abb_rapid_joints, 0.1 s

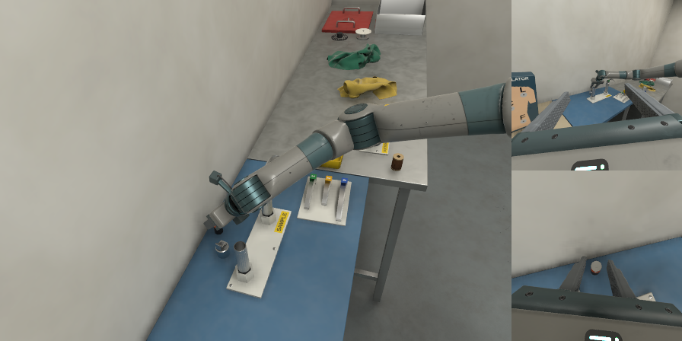R joints 62 30 -73 76 -154 80 85, 815 -310 60, 52 -37 -77, -58 -81 0, 48. L joints -9 34 51 131 -60 80 -19, 395 353 368, 53 -84 -7, -80 -53 29, 128. Torso joints 761. Base. Camera 553 353 835, 14 -74 -66, -99 -11 -9
T_ROB_R: MoveAbsJ [61.6,29.7,-73.3,76.0,-153.7,79.7,84.7], vmax, fine, tool0;
T_ROB_R: g_MoveTo 48.3;
T_ROB_L: MoveAbsJ [-9.0,34.3,50.8,130.5,-59.7,80.3,-19.0], vmax, fine, tool0;
T_ROB_L: g_MoveTo 128.0;
Set_torso [760.7];
Set_base [0.0,0.0,0.0];

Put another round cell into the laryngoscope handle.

T_ROB_R: MoveAbsJ [61.3,29.5,-73.4,75.1,-154.0,78.9,84.6], vmax, fine, tool0;
Set_base [-0.1,-0.1,0.0];
